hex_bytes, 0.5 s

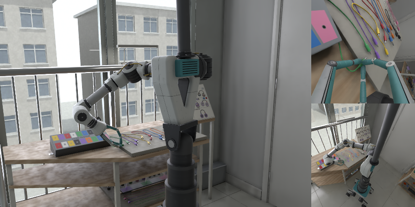R -207 497 1419, 62 69 39, 75 -36 -55, 5, tips 0 -11 199, 3 2 196, -11 6 199. Base. Camera 533, 0 18 98, 100 1 0

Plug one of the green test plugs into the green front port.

7BF7EA81B778925801F1E80075D82D86A84182574A89C84B800800800
